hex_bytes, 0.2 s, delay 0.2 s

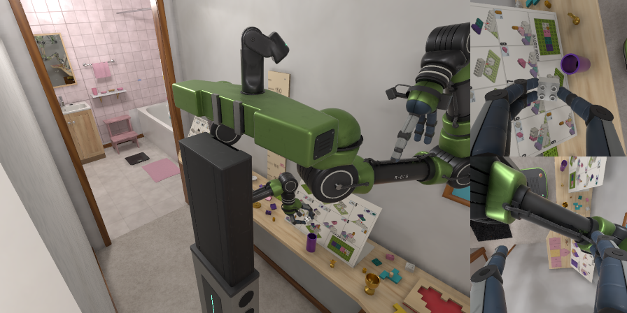R 407 300 571, 0 100 0, 79 0 61, 126, tips 0 -75 146, 12 74 147, -12 74 147. L 297 874 965, 67 74 5, -72 66 -22, 25, tips 0 21 144, 12 -22 146, -12 -22 146. Base. Camera 1893, -2 47 88, 100 5 0

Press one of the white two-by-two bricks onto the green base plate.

8008008008008008000008008008008008008008008008005878687F773374EA38EB2800800800800800800800800800800800800
